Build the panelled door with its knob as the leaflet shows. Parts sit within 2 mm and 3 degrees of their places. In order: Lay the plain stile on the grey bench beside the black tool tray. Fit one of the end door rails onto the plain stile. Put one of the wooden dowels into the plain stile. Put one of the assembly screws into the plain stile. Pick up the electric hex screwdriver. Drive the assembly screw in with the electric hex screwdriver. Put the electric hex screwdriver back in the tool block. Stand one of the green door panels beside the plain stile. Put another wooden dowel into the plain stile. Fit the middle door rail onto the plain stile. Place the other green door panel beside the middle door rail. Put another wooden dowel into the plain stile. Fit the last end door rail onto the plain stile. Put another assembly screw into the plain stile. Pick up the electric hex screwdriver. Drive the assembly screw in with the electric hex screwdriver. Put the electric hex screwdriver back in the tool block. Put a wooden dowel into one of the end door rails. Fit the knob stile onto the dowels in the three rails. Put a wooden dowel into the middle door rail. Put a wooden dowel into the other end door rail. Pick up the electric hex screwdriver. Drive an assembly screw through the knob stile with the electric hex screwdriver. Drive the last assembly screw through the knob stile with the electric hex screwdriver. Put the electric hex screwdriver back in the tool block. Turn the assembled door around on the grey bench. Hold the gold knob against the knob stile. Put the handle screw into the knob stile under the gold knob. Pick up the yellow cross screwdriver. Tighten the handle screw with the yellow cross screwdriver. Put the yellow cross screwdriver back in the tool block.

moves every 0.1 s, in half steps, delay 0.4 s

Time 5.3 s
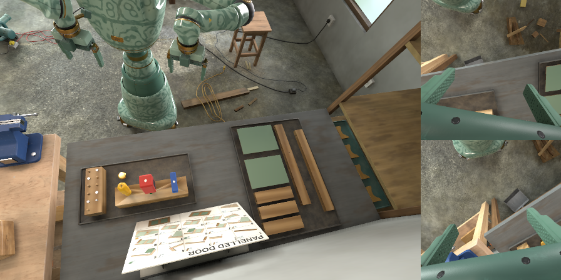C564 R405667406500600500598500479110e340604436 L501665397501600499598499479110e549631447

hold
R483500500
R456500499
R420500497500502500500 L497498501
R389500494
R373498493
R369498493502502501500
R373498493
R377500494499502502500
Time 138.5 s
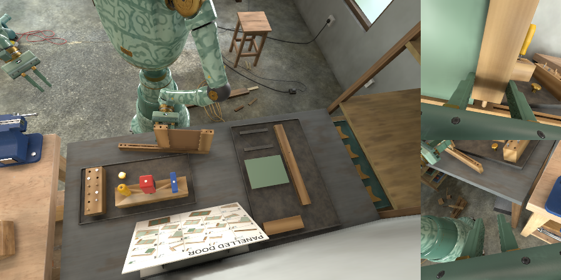C564 R364690388557571459439503421022e323623477 L477715349499505400400499500049e531667384

L500514500
L500516500
L502518501
L502520501
L502522501
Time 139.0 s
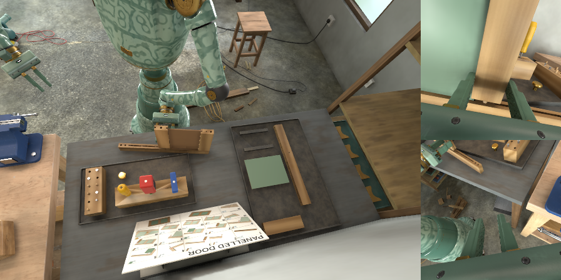C564 R364690388557571459439503421022e323623477 L478718350499505400400499501049e530668385

L502524501
L502526501
L502528501
L502526501
hold
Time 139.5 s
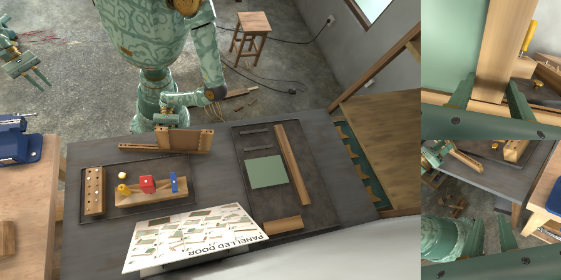C564 R364690389557571459439503421022e323623477 L478720350499503400400499501049e529669385

hold
L500508500504498499500
L500502500500500500513e497500497
L500500500e496498494
hold
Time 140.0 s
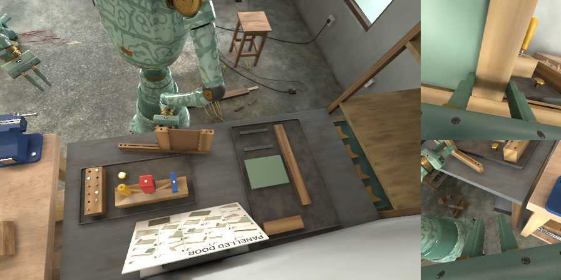C564 R364690389557571459439503421022e323623477 L478722349499502400400499501049e527670386

hold
hold
L500498500
hold
hold
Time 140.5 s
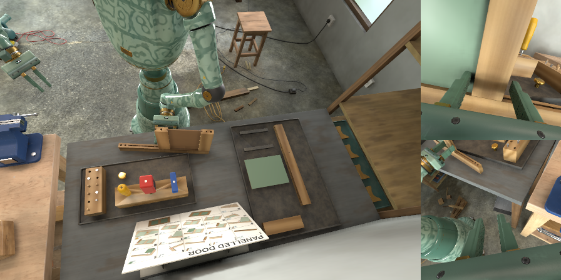C564 R364690388557571459439503421022e323623477 L477722349499502400400499501062e527670385

hold
R496480499 L500498519
R491458497 L502496537
R484438496 L503494552501500498500
R484432496 L502490560499504496500e524514547
R486444497 L507478575496512482500e543508558
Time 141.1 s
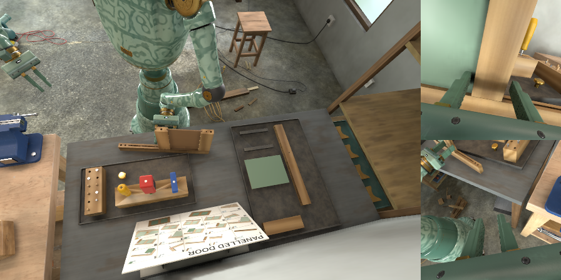C564 R364690388557571459439503421022e323623477 L477722349499502400400499501062e527670385

R492464497 L514466586494518468500e558498559
R498484499 L522456593492516463500
L531452596491510461500
R500500500 L542450596492502457500
L550450592493494455500
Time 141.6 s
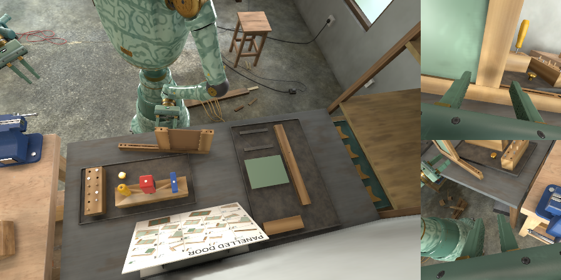C564 R361676387557571459439503421022e321617479 L478719363496502400400505504062e533673395

L557460584497490456500
L558470574500486458500
L548482555501488467500
L533492537500492477500
L517498519500496487500
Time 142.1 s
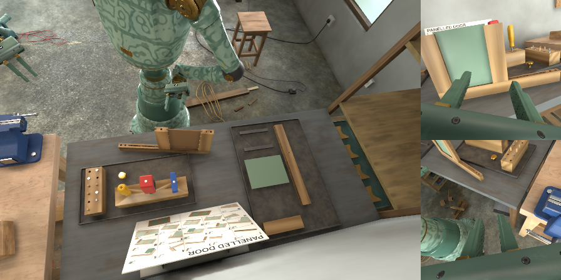C564 R360674387557571459439503421022e321617479 L487707388491499400409541508062e548669415

hold
hold
L505486498
L509474499
L509472499
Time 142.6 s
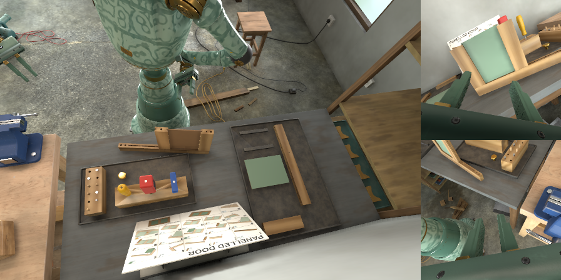C564 R360674387557571459439503421022e321617479 L498702401499502400423563502062e555664430

L507478498
L505488498
hold
hold
hold
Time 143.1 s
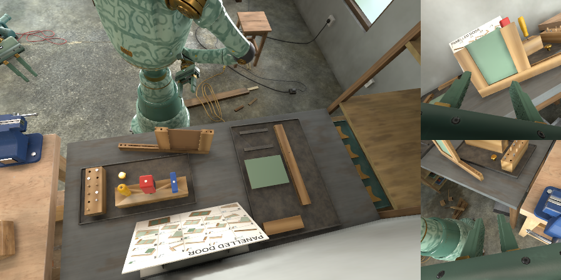C564 R360674387557571459439503421022e321617479 L499698400499502400423563502062e558661430

B501503500
B505513499
B510526497
L504502495 B516539495
B520549494
B522556494
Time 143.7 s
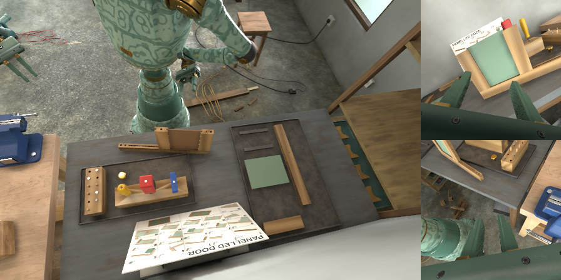C564 R360674387557571459439503421022e323617477 L500697400499502400423564501062e560660428

B522558494
B521555494
B519549494
B516540495
B511528497
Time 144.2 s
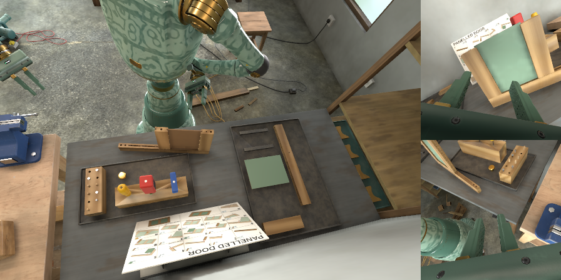C564 R373674370557571458438503422022e336617463 L513697381498502400423563503062e572660410

B506514498
hold
hold
hold
hold
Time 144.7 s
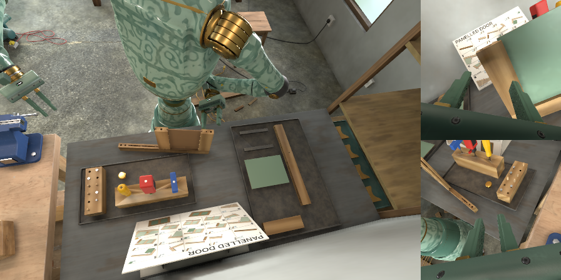C564 R387674351556571457437503423022e351617445 L527697360496502400423563505062e587660388

L503500497
hold
hold
hold
hold
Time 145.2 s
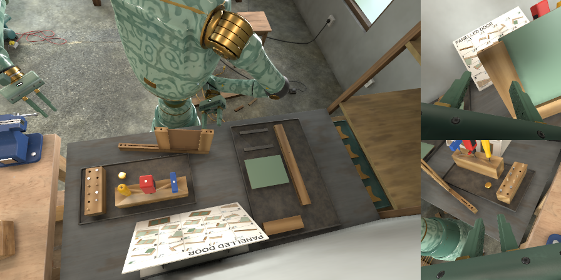C564 R387674351556571457436503423022e352617445 L527697359496502400423563504062e587660387

hold
R500506500e501514503 L500506500e501504504
R500520500e501540504 L500520500e502514513
R500538500e502564505 L500536500e502528518
R500550500e502574505 L500548500e500536517
